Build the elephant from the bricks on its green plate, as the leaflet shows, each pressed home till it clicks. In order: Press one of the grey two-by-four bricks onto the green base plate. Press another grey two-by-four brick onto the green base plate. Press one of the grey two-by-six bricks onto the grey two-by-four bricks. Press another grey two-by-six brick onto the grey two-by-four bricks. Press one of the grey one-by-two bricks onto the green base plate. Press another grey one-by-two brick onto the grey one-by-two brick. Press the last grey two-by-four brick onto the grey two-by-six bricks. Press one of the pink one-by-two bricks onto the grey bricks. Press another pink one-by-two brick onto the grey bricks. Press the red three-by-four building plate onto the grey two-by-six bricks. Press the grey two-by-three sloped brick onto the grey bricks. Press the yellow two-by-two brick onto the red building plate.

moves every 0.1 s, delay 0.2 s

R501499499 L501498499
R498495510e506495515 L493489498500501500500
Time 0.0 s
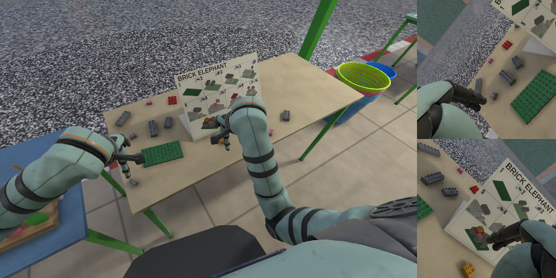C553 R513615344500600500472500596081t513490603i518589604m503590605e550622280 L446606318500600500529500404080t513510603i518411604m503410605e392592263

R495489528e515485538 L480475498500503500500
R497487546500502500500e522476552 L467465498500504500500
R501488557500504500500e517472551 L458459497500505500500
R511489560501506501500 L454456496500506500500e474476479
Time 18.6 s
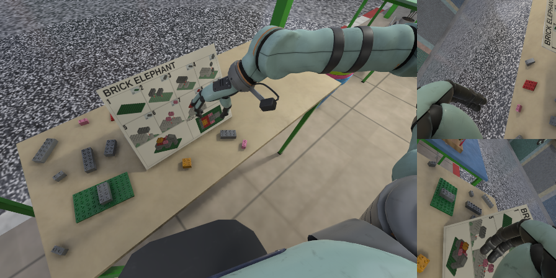C556 R511584334496600507400496509044t512511604i518567605m503567605e606534311 L380550306500600500498500400080t513510603i518411604m503410605e369531215

R549475520496509498500
R541482516496507498500
R532488512497506498500
R518494507
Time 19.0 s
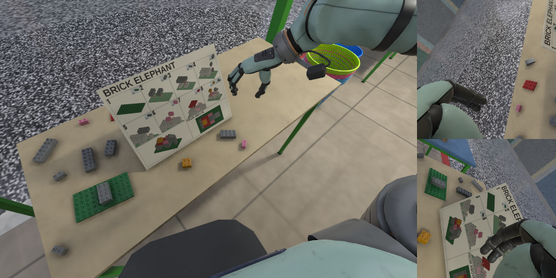C556 R529575341499600502402498521044t512511604i518567605m503567605e614529300 L380550306500600500498500400080t513510603i518411604m503410605e368531215

hold
R501498500
hold
hold
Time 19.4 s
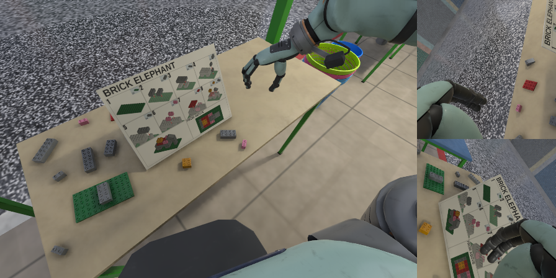C556 R536573344500600500403500524044t512511604i518567605m503567605e616527296 L380550306500600500498500400080t513510603i518411604m503410605e368531215

Le503490496
Le505483494
R501499499 Le504487495
Le503490497
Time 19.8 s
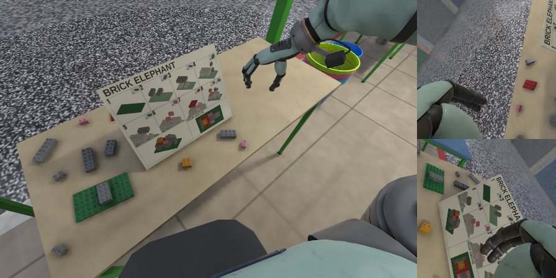C556 R536573343500600500403500525044t512511604i518567605m503567605e616527296 L380550306500600500498500400080t513510603i518411604m503410605e369529214

hold
Le503492498
hold
hold
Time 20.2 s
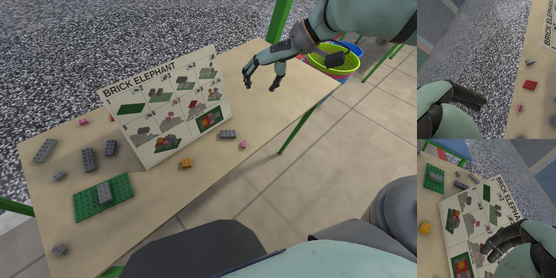C556 R536573344500600500403500525044t512511604i518567605m503567605e616528296 L380550306500600500498500400080t513510603i518411604m503410605e371523212

Le502496499
hold
hold
Le502496500
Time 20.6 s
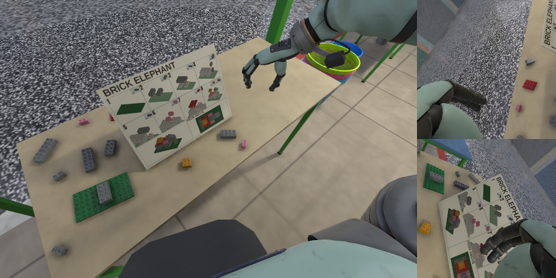C556 R536573344500600500403500525044t512511604i518567605m503567605e616527296 L380549306500600500498500400080t513510603i518411604m503410605e372521211

hold
Le502496499
hold
Le503495499
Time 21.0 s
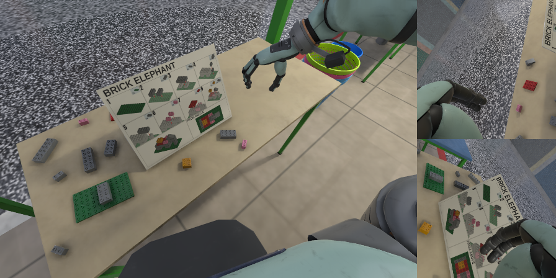C556 R536573344500600500403500525044t512511604i518567605m503567605e616527296 L380550306500600500498500400080t513510603i518411604m503410605e372521211

hold
hold
Le502495500
hold
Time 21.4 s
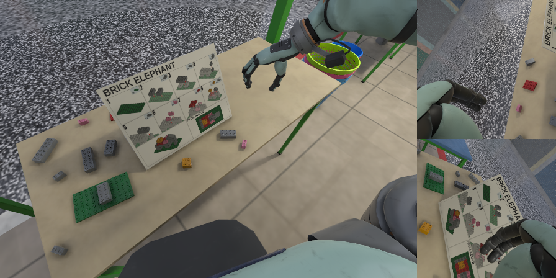C556 R536573344500600500403500525044t512511604i518567605m503567605e616527296 L380550306500600500498500400080t513510603i518411604m503410605e373519211

hold
hold
hold
L507512507501499500500t500497501i500503501m500503500
L515528516501498500500t500493502i500505501
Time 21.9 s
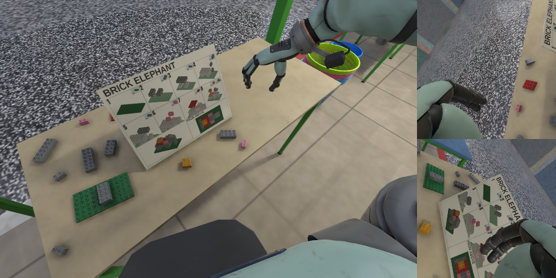C556 R536573344500600500403500525044t512511604i518567605m503567605e616528296 L380550306500600500498500400080t513510603i518411604m503410605e373518211

L519540521500498500500t500498501i500502501m500502500e499494522
L521547524500497500500t500492502i500505501m500503500
L522551524t500502500i500499500m500501500
L522552523501498500500
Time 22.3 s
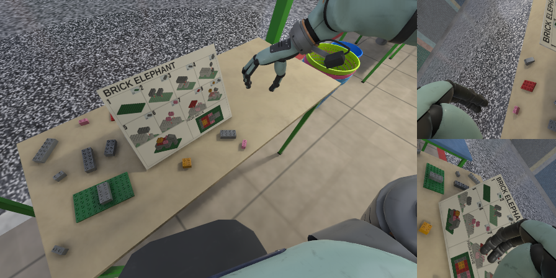C556 R536573344500600500403500525044t512511604i518567605m503567605e616528296 L385561312500600500501500400079t513506605i518415605m503413605e373516216

L521553522501497500500m500499500e502504543
L521553522e503510546
L521553522501498499500
L521553523501497500500
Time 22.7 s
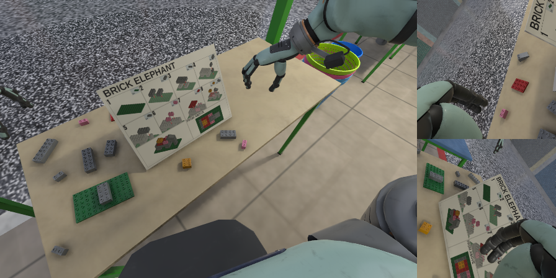C556 R536573343500600500403500525044t512511604i518567605m503567605e616527295 L395587324500600499505499400080t513507604i518414605m503414605e374516238

L521553522501498500500
L520553521502498500500
L519552521502498500500
L517550519501498500500
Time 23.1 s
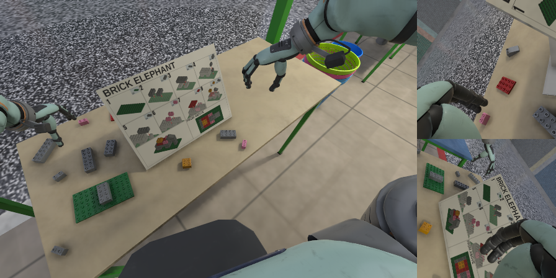C556 R536573343500600500403500525044t512511604i518567605m503567605e616527295 L403608333500600499508499400080t513508604i518414605m503413605e377524254

L514542515501498500500
L510532510e511529519
L506517505e506516509
L502505500e502507503
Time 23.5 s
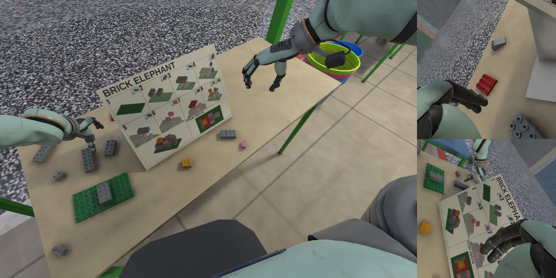C556 R536573343500600500403500525044t512511604i518567605m503567605e616527295 L411631342500600499511499401080t513508604i518414605m503413605e383543269

Le502502503
hold
hold
hold
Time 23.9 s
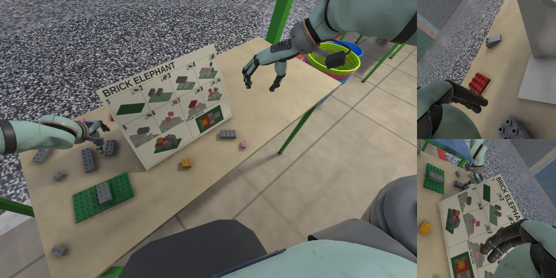C556 R536573343500600500403500525044t512511604i518567605m503567605e616527295 L412634343500600500512500401080t513508604i518414605m503413605e383544270

hold
L499498499
hold
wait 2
L500515499
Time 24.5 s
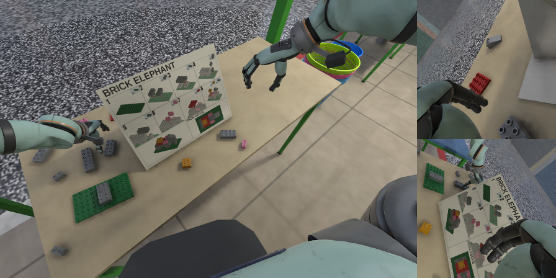C556 R536573343500600500403500525044t512511604i518567605m503567605e616527295 L412634343500600500511500401080t513508604i518414605m503413605e383544270

L500530498t500495501i500501500m500503500
L500528498t500493501i500507500m500508500
L500518499i500504500m500505500
L500509499t500496500i500504500m500505500
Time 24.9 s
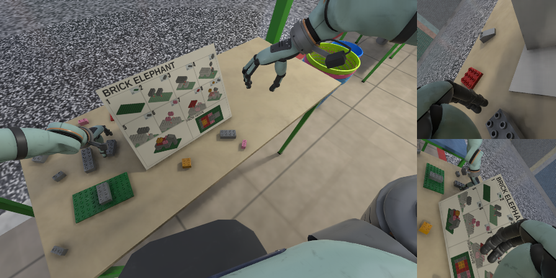C556 R536573343500600500403500525044t512511604i518567605m503567605e616527295 L412643343500600500511500401078t513506604i518415606m503415605e384550271

L500502498t500497500i500504500m500505500
Lt500497500m500505500
Lt500497500i500504500m500505500
Lt500497500i500504500m500505500
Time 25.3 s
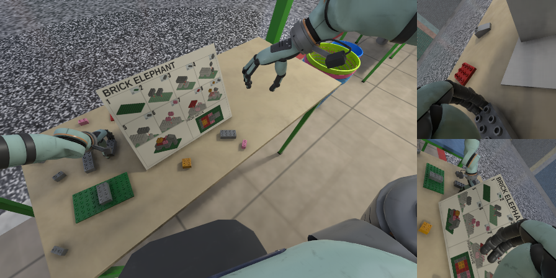C556 R536573343500600500403500525044t512511604i518567605m503567605e616527295 L412647343500600500511500401064t513500605i518423606m504423605e384554271

Lt500502500m500505500
Li500504500m500499500
Lt500490500i500504500m500502500
Lt501477500i500510500m500504500
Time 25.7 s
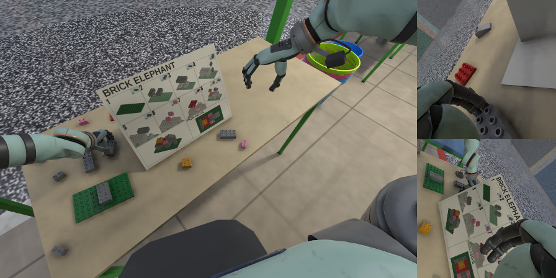C556 R536573343500600500403500525044t512511604i518567605m503567605e616527295 L412647343500600500511500401062t513501605i518426606m504426605e384554271

L500496499t501469497i500516499m500510499
L500484499
L500472495500499500500i499518498m500511498
L498472474500494500500t502473497e486478483
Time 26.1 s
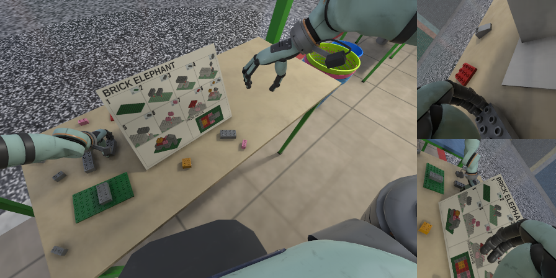C556 R536573343500600500403500525044t512511604i518567605m503567605e616527295 L412645343500600500512500401058t513496605i518426606m504425605e384554271

L495478452500490499500e479483470
L494485441500488499500e477490462
L494491438499487500500e480494462
L494497437499487500500e484498464
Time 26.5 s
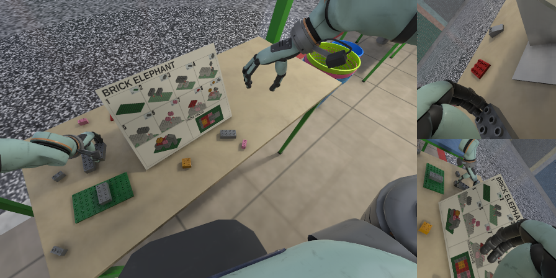C556 R536573343500600500403500525044t512511604i518567605m503567605e616527295 L410634325500600501524501403057t513497605i517427605m503426605e375545258

L494503437499488500500e487502465
L495509442499488500500e490507470
L496513450499490500500e493510476
L498516470499494500500e496512488
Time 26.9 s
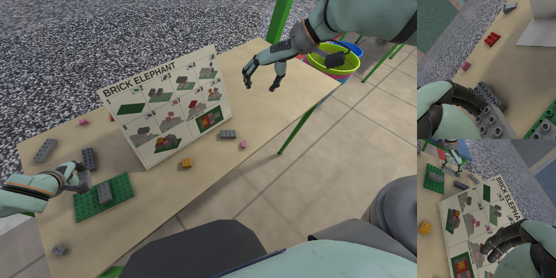C556 R536573344500600500403500524044t512511604i518567605m503567605e616527296 L407636300500600501542501409057t513497605i517427605m503426605e369546243

L499516489e501512502
L500510498
hold
hold
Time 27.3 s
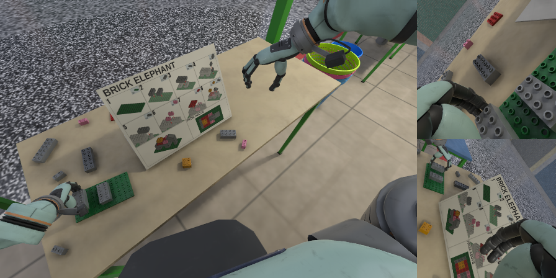C556 R536573344500600500403500525044t512511604i518567605m503567605e616527296 L406641292500600501547500412057t513497605i517427605m503426605e368549241

hold
L500502499499501500500
L499504499499502500500
L499504499
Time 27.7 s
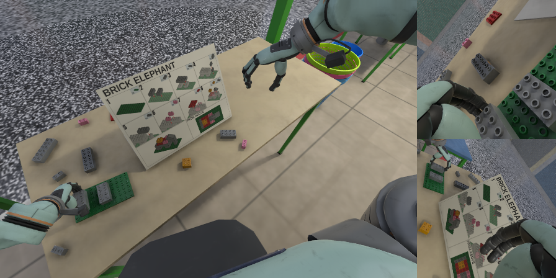C556 R536573343500600500403500525044t512511604i518567605m503567605e616527296 L406642292500600500546500411057t513497605i517427605m503426605e368550241

L499503500
L500502500t500472497i500517499
L500500499
hold
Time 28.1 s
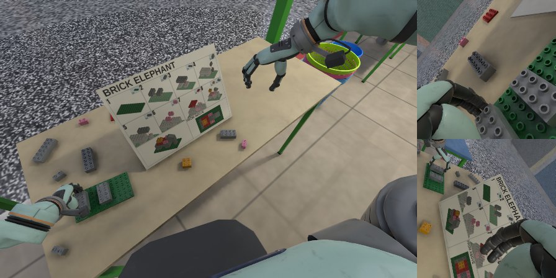C556 R536573343500600500403500525044t512511604i518567605m503567605e616527295 L406644292500600499545499411057t513497605i517427605m503426605e369551241

L501499498
L502499499
hold
hold
L500500499
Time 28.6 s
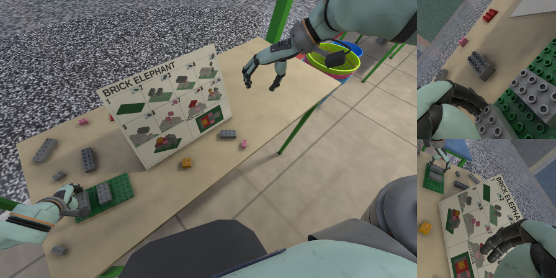C556 R536573343500600500403500525044t512511604i518567605m503567605e616527295 L406644292500600499545499411057t513497605i517426605m503426605e369551242

L499504499
L500508499
L500510499
L499511499
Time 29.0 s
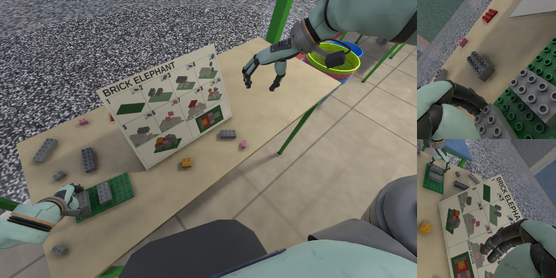C556 R535573344500600500403500525044t512511604i518567605m503567605e616528296 L406645292500600500545500411057t512497605i517427605m503426605e368552242

L499510499
L499508499
L499506498
L499503498
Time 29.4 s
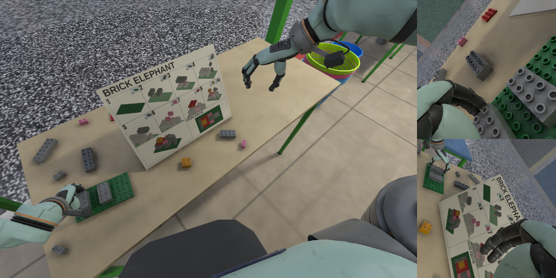C556 R535573344500600500403500525044t512511604i518567605m503567605e615528297 L406646293500600500545500411058t512497605i517427605m503427604e368553243

hold
hold
hold
L499501499t501485500i500508500m500505500
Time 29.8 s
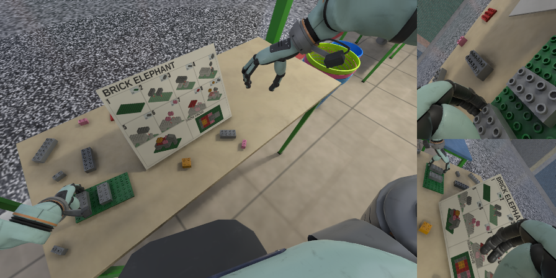C556 R535573344500600500403500525044t512511604i518567605m503567605e616528296 L406646292500600500545500411058t512497605i517427605m503427604e369553242

L499499499t500501500i500501500m500501500
Li500499500m500499500
Lt500501500i500498500m500498500
Lt500501500i500498500m500498500
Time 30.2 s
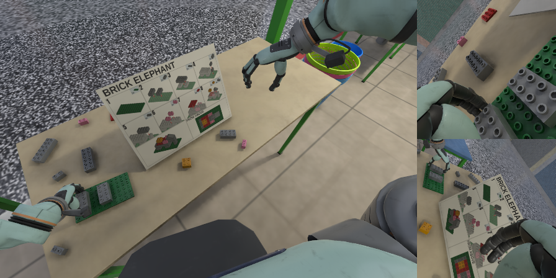C556 R536573344500600500403500525044t512511604i518567605m503567605e616527296 L406645292500600499545499411060t512499605i517426605m503426605e369553242

L500497499t500502500i500497500m500497500
L500485499t500507500i500492500m500492500
L497474502500498500500t501499500i500503500m500503501e499481496
L483475515500490500500t501491500i500504500e500480501
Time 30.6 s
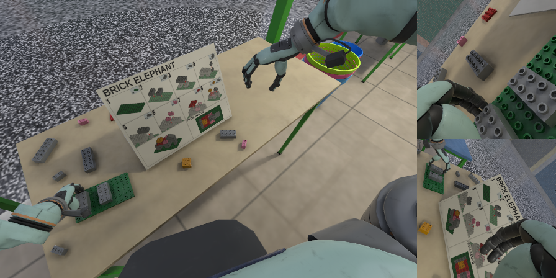C556 R536573343500600500403500525044t512511604i518567605m503567605e616527295 L406643292500600499545499411068t512502605i517421605m503422605e368551241

L467481529500482500500i500510500m501505500e502485507
L458486536500478501500t500492500i500504500m500505500e504489514
L455489539500476501500t500498500i500504500m500504500
L455493539500475501500t500501500i501500500m500501500
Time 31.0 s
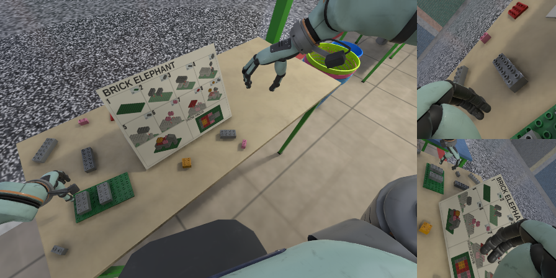C556 R536573344500600500403500525044t512511604i518567605m503567605e616528296 L396635301501600499561499421055t513495605i517427605m503426605e368545242

L455494539500475501500t500491499i500507499m500503499
L455495539500475501500t500500499i500501500m500501500
L455496539501475501500t500497500i500503500m500503500
L456498538501476501500t500503500i500497500m500500501
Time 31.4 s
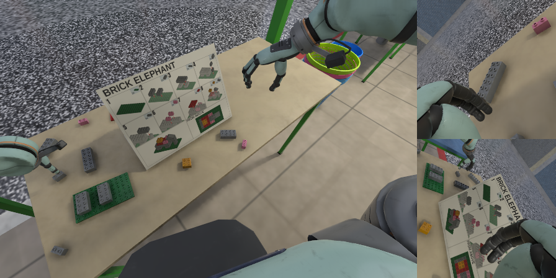C556 R536573343500600500403500525044t512511604i518567605m503567605e616527295 L376633319501600499586499449047t513490605i518432605m503429605e372544250

L458500536501477502500t500501500
L466504529500481502500m500499500
L476506520500487501500
L487504510501493502500
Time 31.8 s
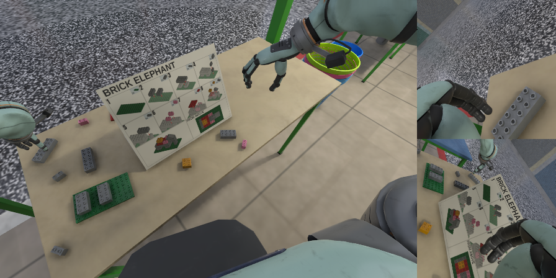C556 R536573343500600500403500525044t512511604i518567605m503567605e616527295 L358633335501600499598499483049t513492605i518430605m503430606e379550264

L496501502501498502500
hold
hold
hold
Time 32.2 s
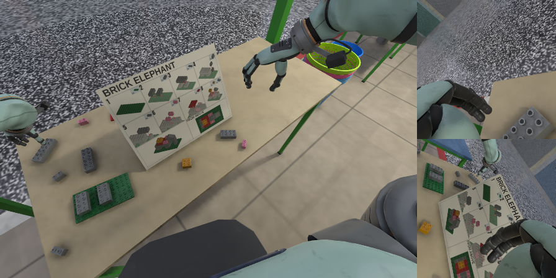C556 R536573343500600500403500525044t512511604i518567605m503567605e617527295 L353635340500600499600500492049t513492604i518430605m503430605e385556271

hold
hold
hold
L501499498
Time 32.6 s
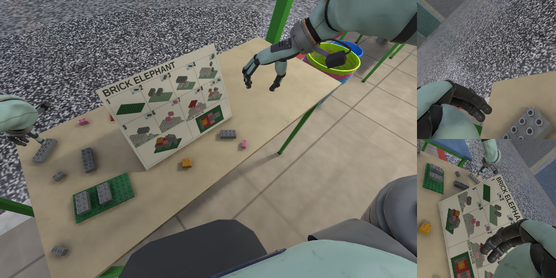C556 R536573343500600500403500525044t512511604i518567605m503567605e616527295 L353635340500600499600500492049t513492604i518430605m503430605e385556271

hold
hold
hold
L500513500e508509507
L500526500501500500500t500497500i500503500m500503500
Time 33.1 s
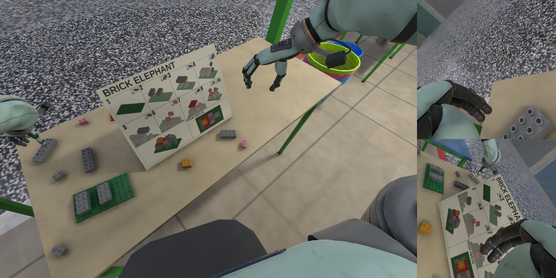C556 R536573343500600500403500525044t512511604i518567605m503567605e616527295 L353635339500600499600500492049t513492604i518430605m503430605e385556271

L500525500t500491500i500509500m500509500
L500518499t500495500i500506500m500505500
L501509498t500495500i500505500m500505500
Lt500496500i500505500m500505500
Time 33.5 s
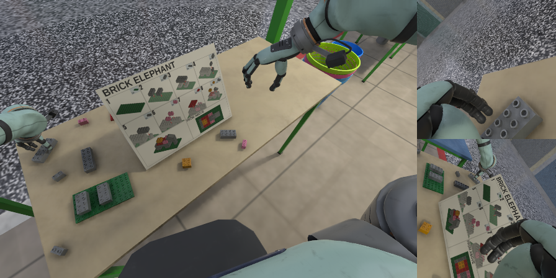C556 R536573343500600500403500525044t512511604i518567605m503567605e616527295 L353645340500600500600500492040t513487604i518435605m503435605e388562273

hold
L500498499t500496500i500504500m500505500
Lt500496500i500504500m500505500
Lt500501500i500505500m500506500
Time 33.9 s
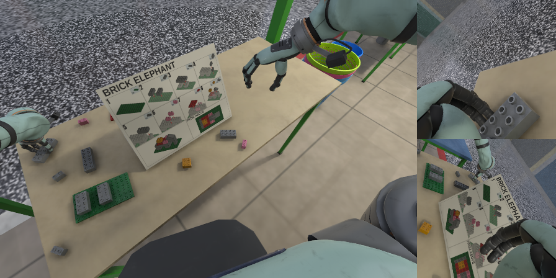C556 R536573343500600500403500525044t512511604i518567605m503567605e616527295 L353646340500600500600500492030t513483605i518440605m503440605e389564274

Lt500495499i500502499m500502499
Lt501484496i500508498m500504498
Lt502473492i500512496m500506497
L502497498t502472491i499515495m501508497
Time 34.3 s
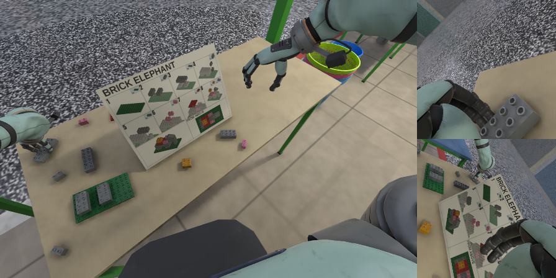C556 R536573343500600500403500525044t512511604i518567605m503567605e616527295 L353646340500600500600500492028t513484605i518442605m503443606e389564274

L510489492500505500500i499517495m501510496
L520479485500510500500
L531474477500515500500
L539474471500519499500
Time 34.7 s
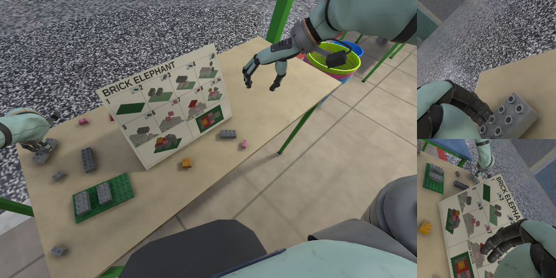C556 R536573343500600500403500525044t512511604i518567605m503567605e617527295 L356643337499600500599501486026t513481604i517442605m504442605e387561272

L543481469499521499500
L545489468499522499500e487481476
L547494467499522499500
L547496467499523499500
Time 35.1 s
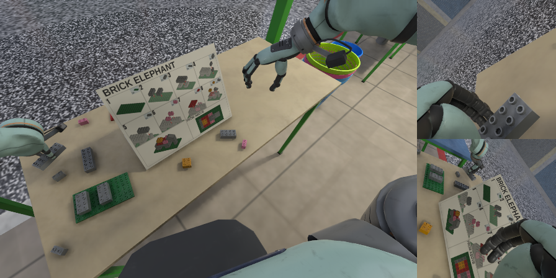C556 R536573343500600500403500524044t512511604i518567605m503567605e616527295 L373635326499600501591501459026t513481604i517443605m504442605e376548260

L547498466499523499500
L546499467499523499500
L545501468499522499500e497502492
L543503470500520499500e498504496
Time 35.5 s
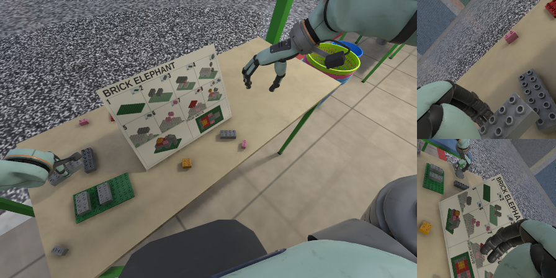C556 R536573343500600500403500524044t512511604i518567605m503567605e616527295 L393634312499600501572501430026t513481604i517443605m504442605e372544251

L535506475500517499500
L525507482499512499500
L513504490499507499500
L504501496
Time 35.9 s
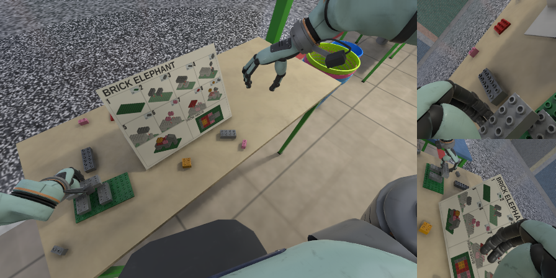C556 R536573343500600500403500525044t512511604i518567605m503567605e616527295 L410636300500600501550501413026t513481604i517443605m504442605e371546248

hold
hold
L500501500501500499500
L499504500502501498500
L499505500
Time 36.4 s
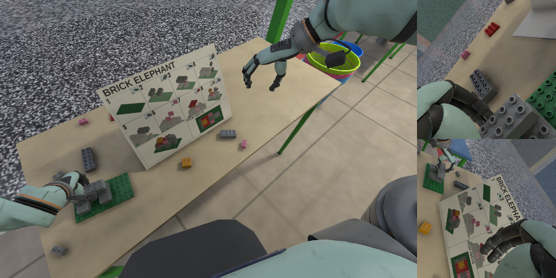C556 R536573343500600500403500525044t512511604i518567605m503567605e616527295 L412637299500600500546500411026t513481604i517443605m504442605e371548248

L500504499
L500502500
L499500500
L500499499
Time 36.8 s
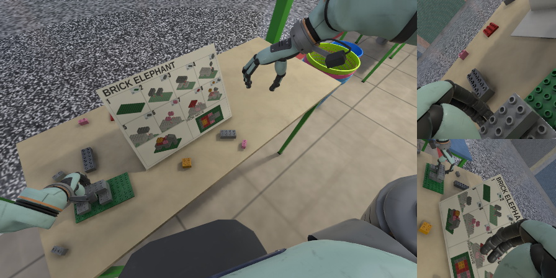C556 R536573343500600500403500525044t512511604i518567605m503567605e616527295 L411639299502600501545500411026t513481604i517443605m504442605e371549248

L501499498
hold
L501499500
L501500500
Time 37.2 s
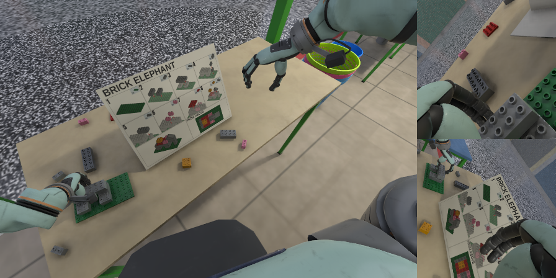C556 R536573343500600500403500525044t512511604i518567605m503567605e616527295 L411639299502600501545500411025t513481604i517443605m504442605e370549248

L500501499
L499504499
L500508499
L500510499
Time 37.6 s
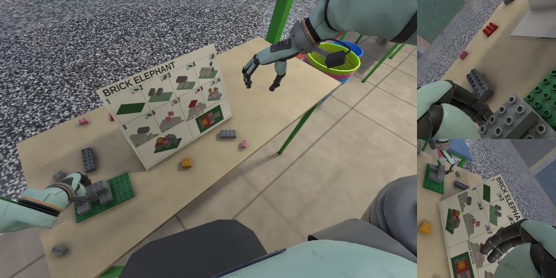C556 R536573343500600500403500525044t512511604i518567605m503567605e616527296 L411639299502600502545500411025t513481604i517443605m504442605e370550248

L499511498
hold
hold
L499505499
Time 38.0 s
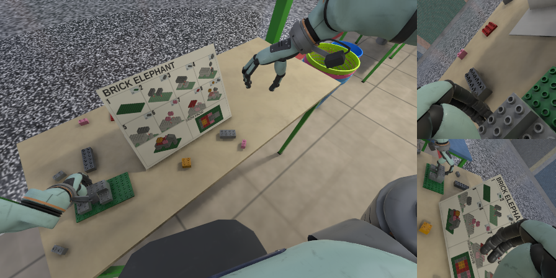C556 R535573344500600500403500525044t512511604i518567605m503567605e616528296 L411641300502600502545501411025t513481604i517443605m504443604e370551249

L499503498
hold
hold
hold
L500501498t502479494i500512496m500507498
